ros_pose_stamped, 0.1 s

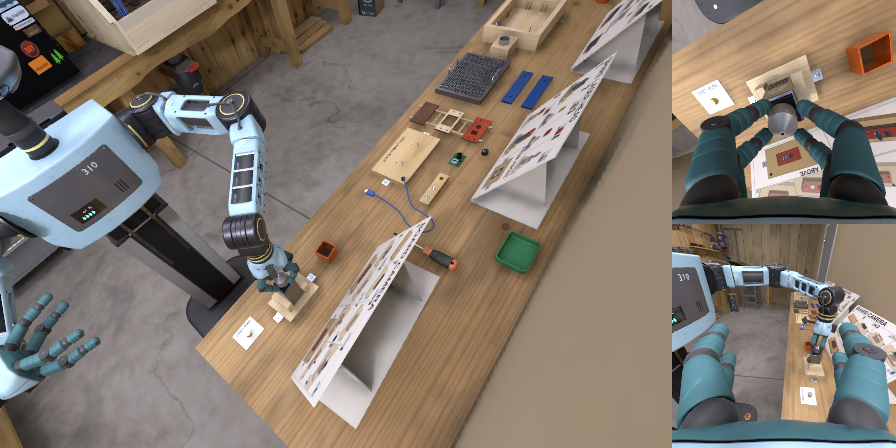R 426 -173 364, -12 99 -7, 99 12 5, 112, tips 19 -66 131, 19 66 131, -19 66 131, -19 -66 131. L 551 151 134, 0 -1 -100, 35 94 -1, 25, tips 18 21 131, 19 -21 131, -19 -21 131, -19 20 131. Base. Camera 983 73 861, -48 31 -82, 74 65 -18
right_pose: {position: {x: 0.4257, y: -0.1732, z: 0.3636}, orientation: {x: -0.470, y: -0.560, z: -0.467, w: 0.497}}
right_gripper: {position: 0.1117}
right_thumb: {thumb_x: 0.0186, thumb_y: -0.0658, thumb_z: 0.1312}
right_index: {index_x: 0.0186, index_y: 0.0657, index_z: 0.1312}
right_middle: {middle_x: -0.0186, middle_y: 0.0657, middle_z: 0.1312}
right_ring: {ring_x: -0.0186, ring_y: -0.0657, ring_z: 0.1312}
left_pose: {position: {x: 0.5509, y: 0.1505, z: 0.1338}, orientation: {x: -0.177, y: -0.984, z: 0.003, w: 0.000}}
left_gripper: {position: 0.0253}
left_thumb: {thumb_x: 0.0185, thumb_y: 0.0207, thumb_z: 0.1307}
left_index: {index_x: 0.0186, index_y: -0.0208, index_z: 0.1310}
left_middle: {middle_x: -0.0186, middle_y: -0.0206, middle_z: 0.1310}
left_ring: {ring_x: -0.0186, ring_y: 0.0197, ring_z: 0.1309}
base: {forward: 0.0000, left: 0.0000, turn_left: 0.000}

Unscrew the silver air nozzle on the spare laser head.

right_pose: {position: {x: 0.4255, y: -0.1731, z: 0.3637}, orientation: {x: -0.470, y: -0.560, z: -0.467, w: 0.497}}
left_pose: {position: {x: 0.5501, y: 0.1505, z: 0.1338}, orientation: {x: -0.457, y: -0.889, z: 0.002, w: 0.000}}
left_gripper: {position: 0.0235}
left_thumb: {thumb_x: 0.0184, thumb_y: 0.0204, thumb_z: 0.1306}
left_index: {index_x: 0.0186, index_y: -0.0207, index_z: 0.1309}
left_middle: {middle_x: -0.0186, middle_y: -0.0200, middle_z: 0.1310}
left_ring: {ring_x: -0.0186, ring_y: 0.0196, ring_z: 0.1312}
